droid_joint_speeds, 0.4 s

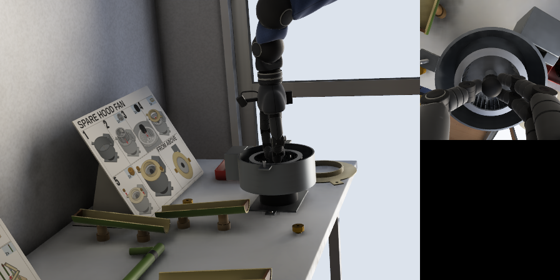R joints 130 39 -131 110 -68 23 -147, 727 -276 926, 0 -1 -100, 52 -85 1, 22, tips 0 -23 175, 15 22 177, -15 22 177. Torso joints 540. Base. Camera 38 1237 1412, 48 -84 -26, -87 -48 -9

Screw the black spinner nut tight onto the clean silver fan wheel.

[-0.10, 0.05, 0.16, -0.03, -0.15, -0.03, 1.74, 0.95, 0.000, 0.000, 0.000, 0.000, 0.000, 0.000, 0.000, 0.000, 0.000, -0.001, 0.000, 0.000, 0.000]
